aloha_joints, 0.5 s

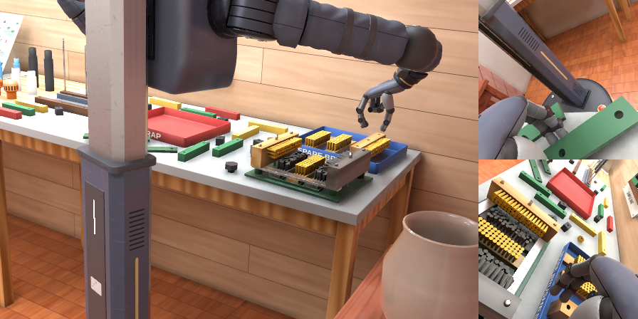R joints 77 41 -89 69 121 -72 -84, 567 -203 152, 0 0 -100, -21 98 0, 38, tips 15 21 124, 24 73 125, 6 74 126, -10 40 66, -21 39 60. L joints 57 96 -110 108 114 -60 -136, 160 436 25, 0 0 -100, 61 79 0, 29, tips 15 -25 124, 24 -69 125, 7 -69 125, -10 -42 56, -22 -42 51. Torso joints 739. Base. Camera -775 -1063 561, 66 68 -32, 73 -68 6
[0.986, 1.682, -1.920, 1.891, 1.981, -1.041, -2.377, 0.30, 0.015, -0.025, 0.124, 0.024, -0.069, 0.125, 0.007, -0.069, 0.125, -0.010, -0.042, 0.056, -0.022, -0.042, 0.051, 1.349, 0.720, -1.553, 1.198, 2.119, -1.261, -1.458, 0.39, 0.015, 0.021, 0.124, 0.024, 0.073, 0.125, 0.006, 0.074, 0.126, -0.010, 0.040, 0.066, -0.021, 0.039, 0.060, 0.739, 0.000, 0.000, 0.000]

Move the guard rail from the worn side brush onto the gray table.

[0.970, 1.650, -1.935, 1.863, 1.988, -1.008, -2.388, 0.15, 0.016, -0.043, 0.120, 0.023, -0.060, 0.123, 0.006, -0.060, 0.123, -0.010, -0.042, 0.056, -0.021, -0.042, 0.051, 1.349, 0.719, -1.553, 1.196, 2.119, -1.262, -1.457, 0.40, 0.015, 0.020, 0.124, 0.024, 0.074, 0.125, 0.006, 0.074, 0.126, -0.010, 0.040, 0.066, -0.021, 0.039, 0.060, 0.739, 0.000, 0.000, 0.000]
